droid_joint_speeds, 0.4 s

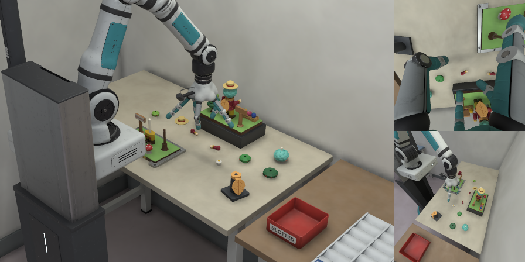R joints 8 15 125 1 41 -36, 476 -57 174, 0 1 -100, 89 46 0, 79, tips 0 -48 147, 111 -36 131, 28 38 147, -28 38 147, -113 -37 129. Torso joints 710. Base. Camera -848 -1222 1176, 64 57 -51, 67 -74 2

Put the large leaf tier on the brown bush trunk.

[0.43, 0.38, -0.43, 0.02, 0.04, -0.41, 0.50, 0.000, 0.000, 0.000, 0.000, 0.000, 0.000, 0.000, 0.000, 0.000, 0.000, 0.000, 0.000, 0.000, 0.000, 0.000, 0.000, 0.000, 0.000, 0.000]
